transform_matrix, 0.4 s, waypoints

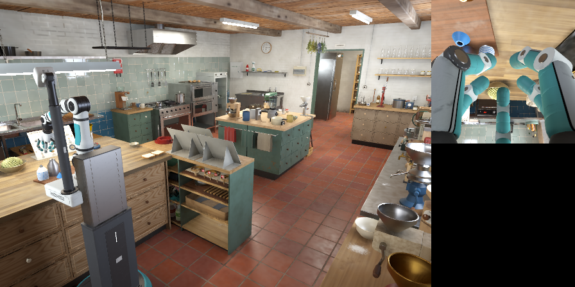R 510 0 358, 40 0 -92, 74 59 32, 37, tips 0 -27 147, 25 -9 147, 15 22 147, -16 21 147, -26 -8 147. Base. Camera -1517 944 975, 51 -81 -30, -85 -53 0
matrix: -0.539 0.741 0.401 0.510 0.809 0.588 0.000 0.000 -0.236 0.324 -0.916 0.358; gripper: 0.037; thumb: 0.000 -0.027 0.147; index: 0.025 -0.009 0.147; middle: 0.015 0.022 0.147; ring: -0.016 0.021 0.147; little: -0.026 -0.008 0.147
base: 0.000 0.000 0.000

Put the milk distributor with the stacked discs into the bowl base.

matrix: -0.545 0.738 0.398 0.509 0.805 0.593 0.004 0.001 -0.233 0.323 -0.917 0.358; gripper: 0.038; middle: 0.016 0.022 0.147; ring: -0.016 0.022 0.147
base: 0.036 0.010 -0.029
